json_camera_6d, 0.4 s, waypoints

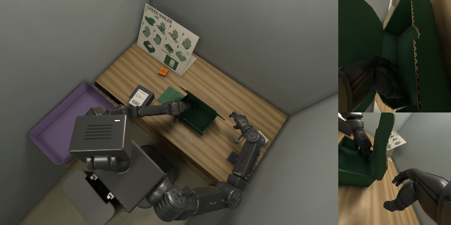R 367 52 1098, -7 8 99, -25 -97 6, 50, tips 13 8 104, 20 70 105, 5 71 105, -8 34 56, -18 33 50. L 119 -40 1236, -3 -14 99, -100 8 -2, 50, tips 13 -8 105, 20 -70 106, 6 -70 105, -9 -34 56, -18 -32 50. Base. Camera 1223, 1 -32 -95
{"right": {"position": [0.367, 0.052, 1.098], "rotation": [-0.966, 0.243, -0.086, -0.248, -0.967, 0.059], "gripper": 0.050, "thumb": [0.013, 0.008, 0.104], "index": [0.020, 0.070, 0.105], "middle": [0.005, 0.071, 0.105], "ring": [-0.008, 0.034, 0.056], "little": [-0.018, 0.033, 0.050]}, "left": {"position": [0.119, -0.040, 1.236], "rotation": [0.073, 0.988, 0.137, -0.997, 0.077, -0.020], "gripper": 0.050, "thumb": [0.013, -0.008, 0.105], "index": [0.020, -0.070, 0.106], "middle": [0.006, -0.070, 0.105], "ring": [-0.009, -0.034, 0.056], "little": [-0.018, -0.032, 0.050]}, "base": [0.000, 0.000, 0.000]}

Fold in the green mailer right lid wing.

{"right": {"position": [0.367, 0.052, 1.098], "rotation": [-0.967, 0.237, -0.089, -0.243, -0.968, 0.056], "gripper": 0.049, "thumb": [0.013, 0.008, 0.104], "index": [0.020, 0.070, 0.105], "middle": [0.005, 0.071, 0.105], "ring": [-0.008, 0.034, 0.056], "little": [-0.018, 0.033, 0.048]}, "left": {"position": [0.124, -0.030, 1.252], "rotation": [0.198, 0.963, -0.184, -0.980, 0.188, -0.072], "gripper": 0.050, "thumb": [0.013, -0.008, 0.104], "index": [0.020, -0.071, 0.106], "middle": [0.006, -0.071, 0.105], "ring": [-0.009, -0.034, 0.056], "little": [-0.018, -0.033, 0.050]}, "base": [0.001, 0.000, 0.000]}
